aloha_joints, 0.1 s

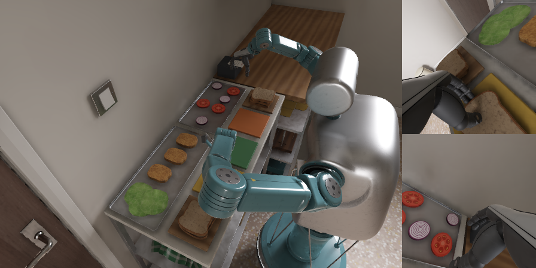R joints 91 66 -53 108 -118 94 -129, 558 -386 145, 0 0 -100, 94 -33 0, 78, tips 15 0 124, 21 93 126, 4 94 125. L joints 137 40 -124 127 99 -88 167, 423 224 32, 0 -26 -96, -1 -96 26, 33, tips 15 -23 124, 21 -71 126, 4 -71 126. Torso joints 193. Base. Camera 199 718 864, 34 -62 -71, -90 -44 -4
[2.389, 0.706, -2.173, 2.213, 1.728, -1.534, 2.908, 0.34, 0.015, -0.023, 0.124, 0.021, -0.071, 0.126, 0.004, -0.071, 0.126, 1.587, 1.157, -0.919, 1.885, -2.067, 1.647, -2.246, 0.82, 0.015, 0.000, 0.124, 0.021, 0.093, 0.126, 0.004, 0.094, 0.125, 0.193, 0.000, 0.000, 0.000]

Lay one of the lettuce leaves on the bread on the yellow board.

[2.397, 0.689, -2.175, 2.209, 1.735, -1.559, 2.914, 0.35, 0.015, -0.023, 0.124, 0.021, -0.071, 0.126, 0.004, -0.071, 0.125, 1.587, 1.158, -0.919, 1.885, -2.066, 1.646, -2.246, 0.82, 0.015, 0.000, 0.124, 0.021, 0.093, 0.126, 0.004, 0.093, 0.125, 0.193, 0.000, 0.000, 0.000]
